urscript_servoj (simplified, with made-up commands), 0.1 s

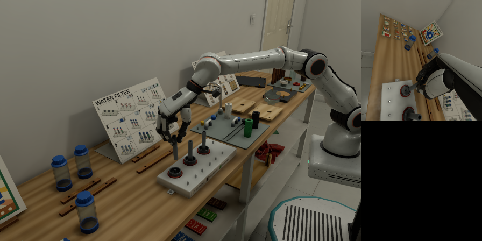R joints -37 40 53 -15 59 -17, 684 505 977, 0 -1 -100, 78 62 -1, 8, tips 21 52 176, 34 80 178, 9 82 178, -15 61 79, -31 60 72. Torso joints 386. Base. Camera 295 1364 1517, 35 -83 -44, -92 -39 0
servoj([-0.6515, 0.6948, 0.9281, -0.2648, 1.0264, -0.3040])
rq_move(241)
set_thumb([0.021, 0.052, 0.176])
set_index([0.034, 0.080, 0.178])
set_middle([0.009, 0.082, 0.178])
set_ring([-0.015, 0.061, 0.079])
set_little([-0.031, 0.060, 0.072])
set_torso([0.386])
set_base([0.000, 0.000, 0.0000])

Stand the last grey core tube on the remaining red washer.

servoj([-0.6507, 0.6919, 0.9927, -0.2343, 0.9424, -0.2829])
rq_move(255)
set_thumb([0.021, 0.061, 0.173])
set_index([0.033, 0.077, 0.176])
set_middle([0.009, 0.077, 0.176])
set_ring([-0.015, 0.062, 0.079])
set_little([-0.031, 0.060, 0.073])
set_base([0.000, 0.000, 0.0003])
